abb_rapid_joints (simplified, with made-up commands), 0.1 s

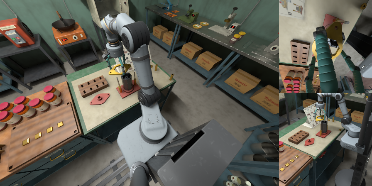R joints 26 -29 17 90 -26 87 8, 552 -56 241, 1 0 -100, -52 -85 0, 120. Torso joints 725. Base. Camera 0 129 746, 46 -31 -83, -56 -83 0
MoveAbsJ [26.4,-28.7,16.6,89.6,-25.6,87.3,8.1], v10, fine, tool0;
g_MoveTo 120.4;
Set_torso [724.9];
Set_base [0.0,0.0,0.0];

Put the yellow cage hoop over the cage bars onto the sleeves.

MoveAbsJ [26.7,-29.0,15.6,90.6,-25.5,87.2,8.0], v40, fine, tool0;
g_MoveTo 109.0;
